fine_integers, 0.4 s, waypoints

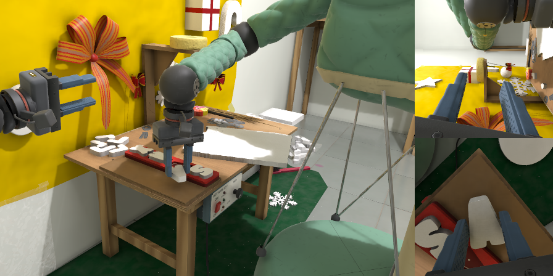R 414 245 458, 0 0 -100, 42 91 0, 37. L 514 407 661, -3 -100 7, 25 -7 -97, 41. Camera -75 787 827, 56 -75 -36, -79 -61 5
41434,24500,45765,-6764,-30662,-56,3711,51367,40688,66069,2816,20161,-21713,4055

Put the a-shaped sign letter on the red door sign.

42396,23254,46322,-13926,-28127,-27,3115,51380,40685,66061,2825,20154,-21718,4055
